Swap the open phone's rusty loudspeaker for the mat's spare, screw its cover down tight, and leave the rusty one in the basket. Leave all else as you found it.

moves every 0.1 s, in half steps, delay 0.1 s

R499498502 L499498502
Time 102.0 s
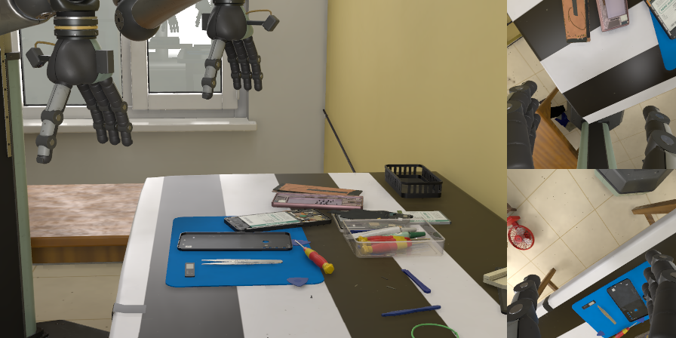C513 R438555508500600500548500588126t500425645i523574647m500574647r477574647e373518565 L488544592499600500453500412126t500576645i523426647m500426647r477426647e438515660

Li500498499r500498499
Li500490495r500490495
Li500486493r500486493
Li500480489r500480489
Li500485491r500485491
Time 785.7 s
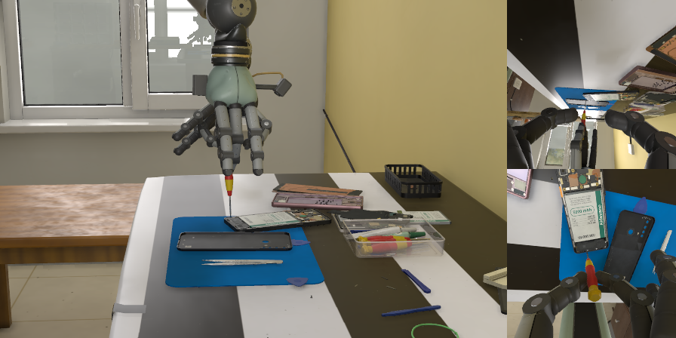C513 R490566531499599488540490409006t500488644i523578645m500511646r477578645e509451481 L492571579503571429600500504029t500524629i523398629m500477631r477397629e438466653

R500498496499386502500e499510502
R500500496499384502500e502508496
R500500496500384500500
R501498498500388500500
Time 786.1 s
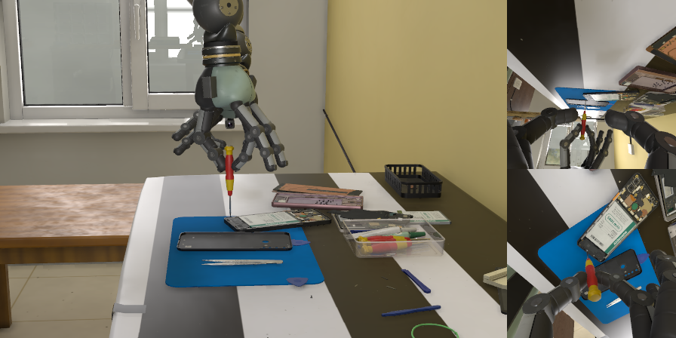C513 R490566530508599492595490471006t500488644i523578645m500511646r477578645e509453481 L492571578503571429600500504029t500524629i523398629m500477631r477397629e438466653

R499498497498422499500
R499498497500466500500
hold
hold
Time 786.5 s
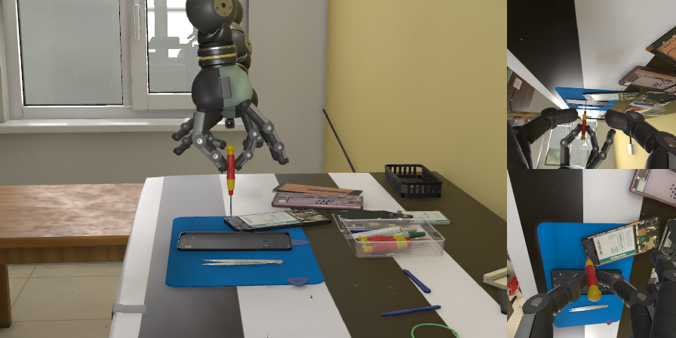C513 R490566530511599496598490517006t500488644i523578645m500511646r477578645e508448482 L492571579503571429600500504029t500524629i523398629m500477631r477397629e438466653

R497504497500500500500
R495508496
R497508497
R499508497
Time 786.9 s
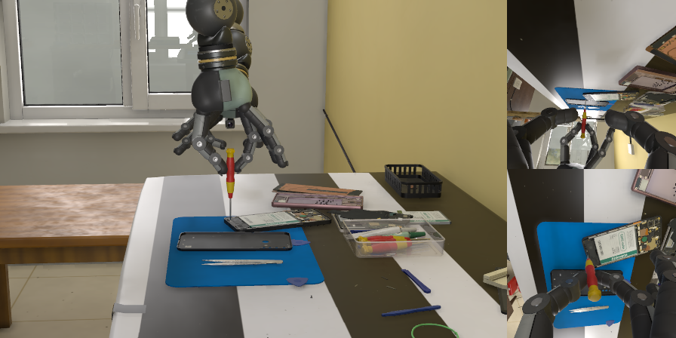C513 R490567530511599496598490517006t500488644i523578645m500511646r477578645e508448482 L492571579503571429600500504029t500524629i523398629m500477631r477397629e438466653

hold
hold
hold
R496504498500548500500e507546490
R496504500500596500500
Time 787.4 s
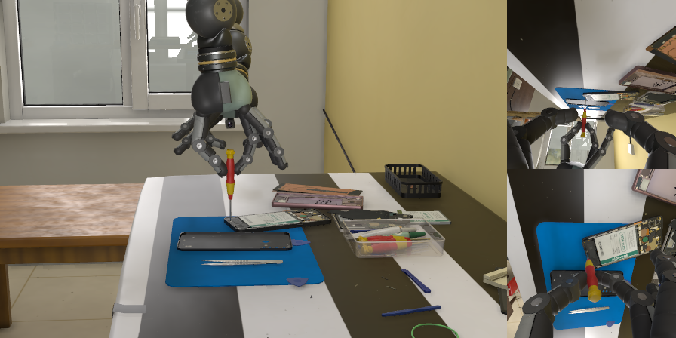C513 R490568530511599496598490517005t500488644i523578645m500511646r477578645e508449482 L492571579503571429600500504029t500524629i523398629m500477631r477397629e438466653

R496504500501616498500
R497504501501616498500e500530500
R496504500501616498500
R497504501501616498500
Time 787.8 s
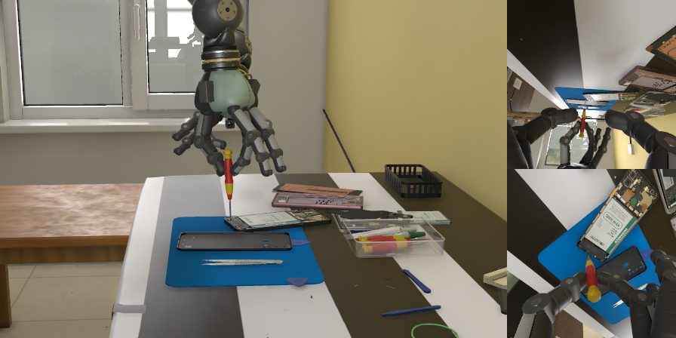C513 R490568531505599490582490444005t500488644i523578645m500511646r477578645e510458480 L492571579503571429600500504029t500524629i523398629m500477631r477397629e439465653

R498504499502616501500e505526483
R500504500503618499500e505506487
R500504500501616498500e505508483
R500504500500616500500e507506475
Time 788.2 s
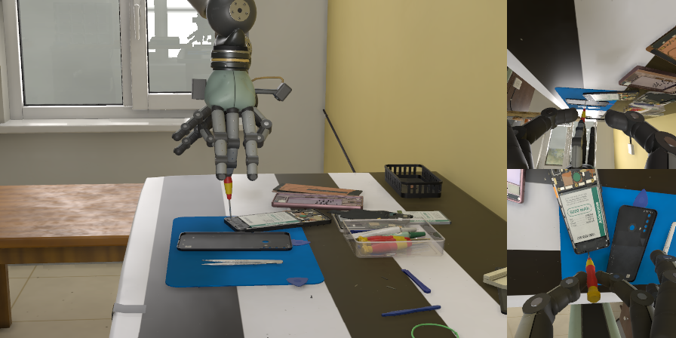C513 R489568531496599490511490401005t500488644i523578645m500511646r477578645e511462477 L492571578503571429600500504029t500524629i523398629m500477631r477397629e438466653

R501504498502616501500
R503504499501616498500
R501504498501618498500
R502504496500616500500e504536456
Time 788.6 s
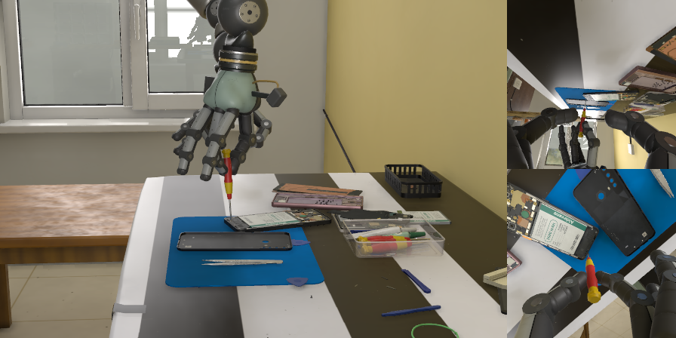C513 R490568532489599497432490428005t500488644i523578645m500511646r477578645e512466469 L492571579503571429600500504029t500524629i523398629m500477631r477397629e438466653

R502504496502616501500e504512465
R500504496501616498500
R498504495501616498500e500524470
R498504495502616501500
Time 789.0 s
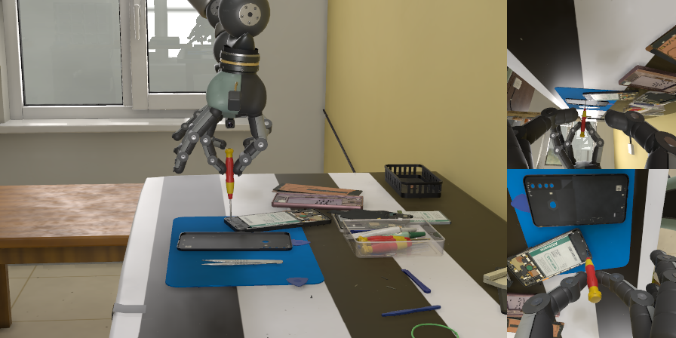C513 R490568532492599507402491516005t500488644i523578645m500511646r477578645e513472459 L492571579503571429600500504029t500524629i523398629m500477631r477397629e438465653

R501504494502616501500
R498504495500616500500
R498504495500612500500e494526499
R497504497501608498500e499502513
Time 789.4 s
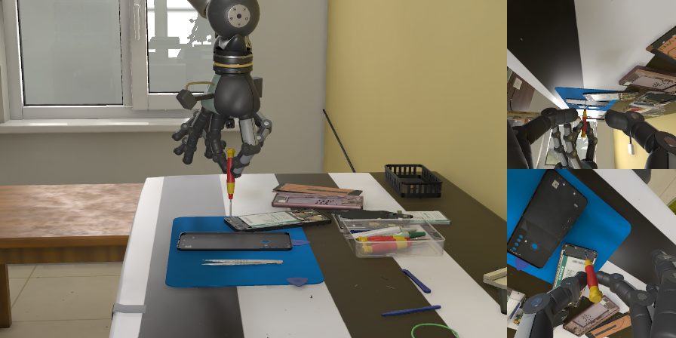C513 R491568531500599511448490585005t500488644i523578645m500511646r477578645e512478456 L492571578503571429600500504029t500524629i523398629m500477631r477397629e438465653

R497504497501606498500e500494520
R495504496501606498500e501486529
R497500497500578500500e502480525
R500494496500536500500e503478512
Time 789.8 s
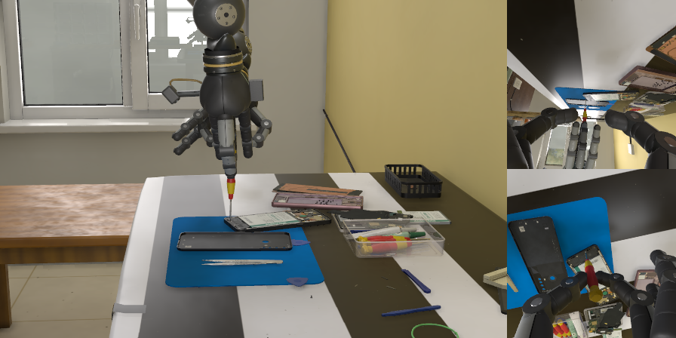C513 R491568531508599508520490597005t500488644i523578645m500511646r477578645e512475462 L492571579503571429600500504029t500524629i523398629m500477631r477397629e438466653

R499492497502480501500e504472500
R498492499500426500500
R500494500500396500500
R500496500499386502500
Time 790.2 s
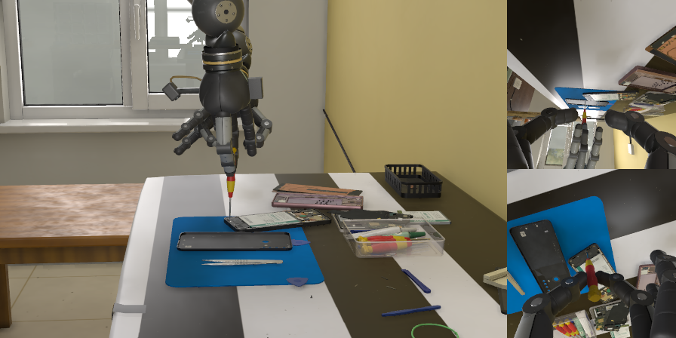C513 R491567531506599509503490599006t500488644i523578645m500511646r477578645e513470461 L492571579503571429600500504029t500524629i523398629m500477631r477397629e438466653

R500498500499382502500e504472495
R499498502500384500500
R497498501500384500500e500466520
R497498501499384502500
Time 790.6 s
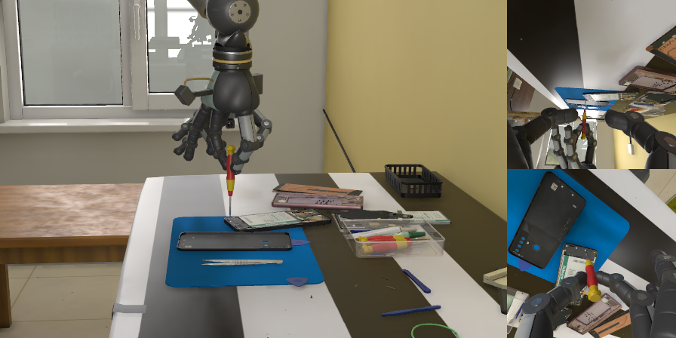C513 R491566531497599511426490567006t500488644i523578645m500511646r477578645e514465460 L492571579503571429600500504029t500524629i523398629m500477631r477397629e438466653

R497498501499384502500
R496498498499384502500e495460541
R496498498500386500500
R496498498500384500500
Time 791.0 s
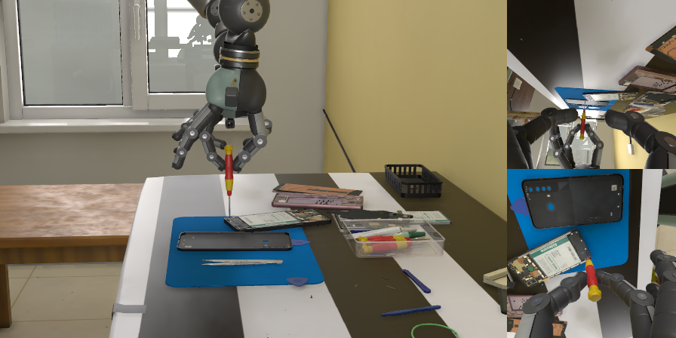C513 R490566532489599504401490488006t500488644i523578645m500511646r477578645e513457467 L492571579503571429600500504029t500524629i523398629m500477631r477397629e438466653

R496498498500384500500
R496498498499384502500e484476548
R496498498499386502500e490496533
R495498496500386500500e492510525
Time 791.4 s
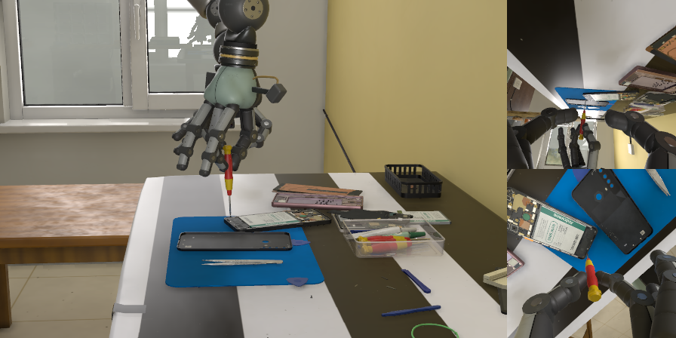C513 R490566532490599494446490416006t500488644i523578645m500511646r477578645e510449477 L492571579503571429600500504029t500524629i523398629m500477631r477397629e438466653

R495498496500386500500e494512519
R495498496499384502500e495508517
R499498497500384500500e494510515
R500500496500384500500e495500513
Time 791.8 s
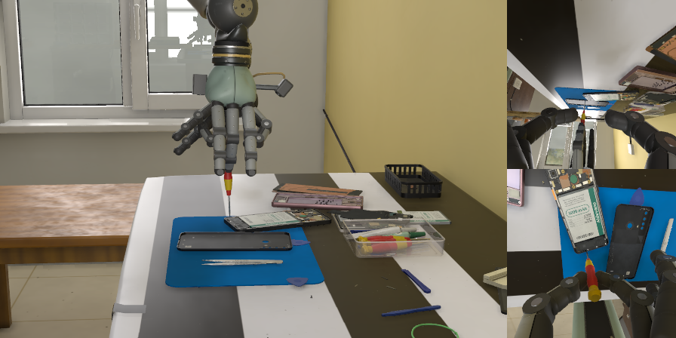C513 R490566531497599489528490405006t500488644i523578645m500511646r477578645e509451482 L492571579503571429600500504029t500524629i523398629m500477631r477397629e438465653

R498498495498386499500e503512499
R500496496498384499500e505510493
R498502495497384501500e505510489 Le498506499
R502500496499386502500
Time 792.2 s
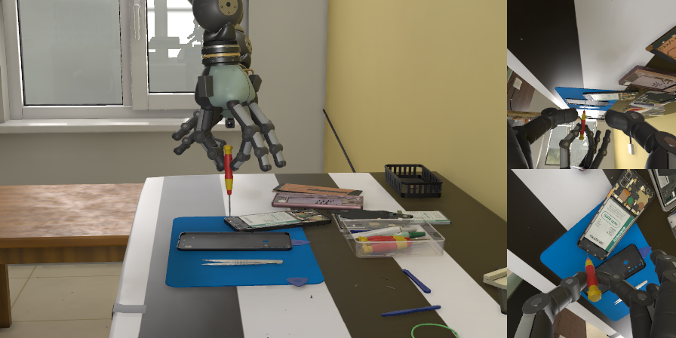C513 R490566531507599490591490460006t500488644i523578645m500511646r477578645e509453482 L492571578503571429600500504029t500524629i523398629m500477631r477397629e439465653

R499498497499414502500
R499496497500460500500
hold
hold
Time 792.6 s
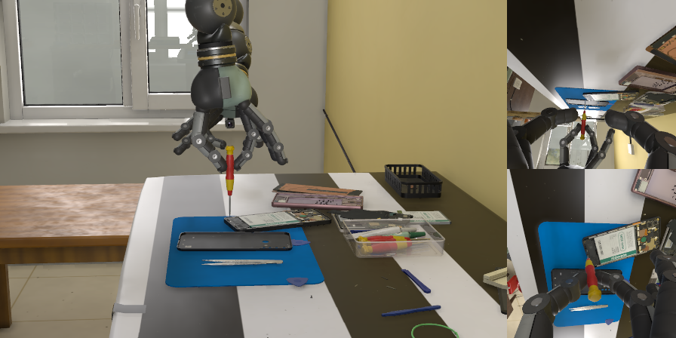C513 R490566530511599496598490519006t500488644i523578645m500511646r477578645e509450481 L492571579503571429600500504029t500524629i523398629m500477631r477397629e438466653

R499504497
R500508496
R500508496
R499508497
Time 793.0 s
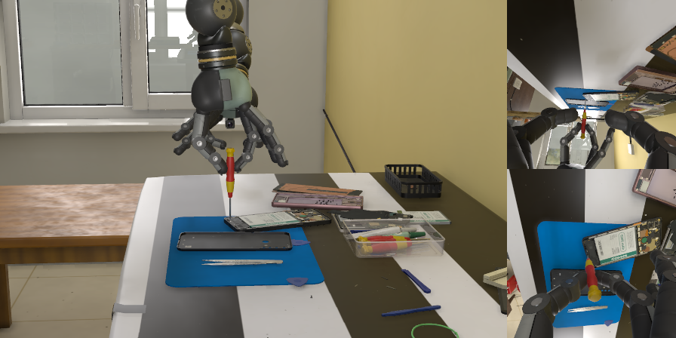C513 R490567530511599496598490519006t500488644i523578645m500511646r477578645e509451481 L492571579503571429600500504029t500524629i523398629m500477631r477397629e438466653

hold
hold
hold
R498504499500548500500
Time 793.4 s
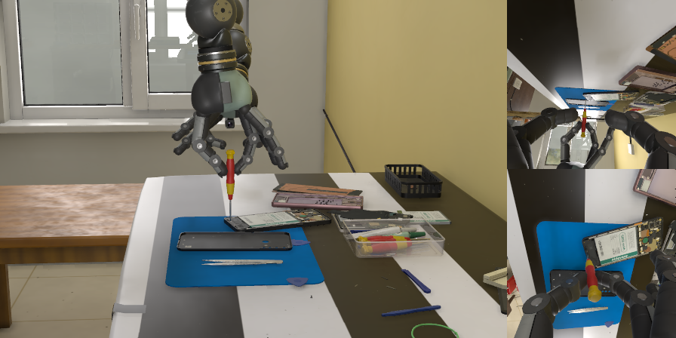C513 R490568530511599496598490519005t500488644i523578645m500511646r477578645e509452481 L492571579503571429600500504029t500524629i523398629m500477631r477397629e438466653

R496504500501596498500
R494502499501614498500
R496504500501618498500
R497504501500616500500
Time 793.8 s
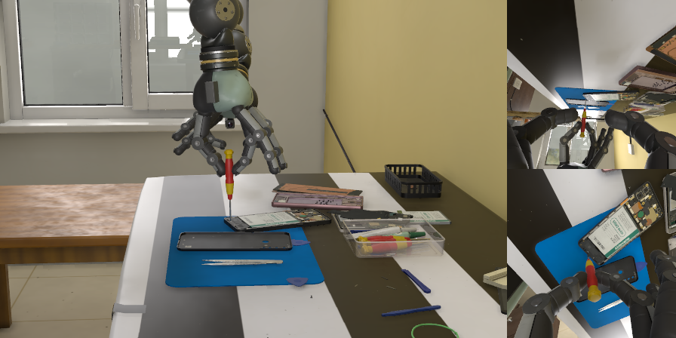C513 R490568530507599491593490464005t500488644i523578645m500511646r477578645e509457481 L492571579503571429600500504029t500524629i523398629m500477631r477397629e438466653

R497502501502618501500e503520493
R498504499501618498500
R500504500501618498500e505512483
R500504500501616498500e507514475
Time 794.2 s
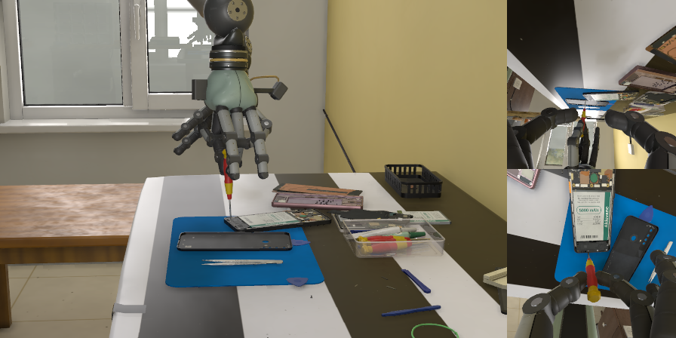C513 R490568531498599488532490406005t500488644i523578645m500511646r477578645e510462478 L492571579503571429600500504029t500524629i523398629m500477631r477397629e438466653

R503504499501616498500e507506473
R501502498502616501500e509510469
R501502498502618501500
R499504497500618500500
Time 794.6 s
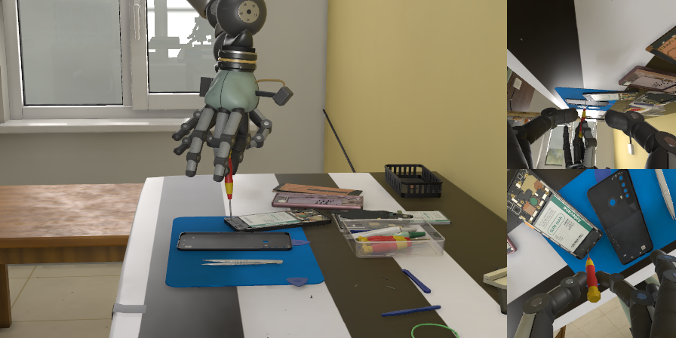C513 R490568532490599494449490414005t500488644i523578645m500511646r477578645e512463472 L492571579503571429600500504029t500524629i523398629m500477631r477397629e438466653

R500504496500618500500
R500504496501616498500
R500504496501618498500e502512470
R500504496500618500500
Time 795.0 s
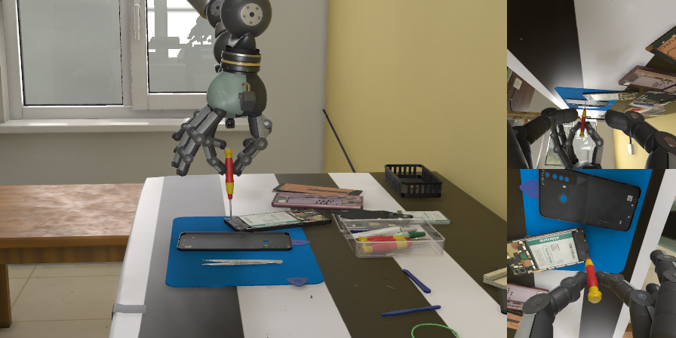C513 R491568532489599504402490484005t500488644i523578645m500511646r477578645e513472462 L492571578503571429600500504029t500524629i523398629m500477631r477397629e438466653

R500504496500618500500e499520478
R498504495501618498500
R496504494501616498500
R496504494502612501500
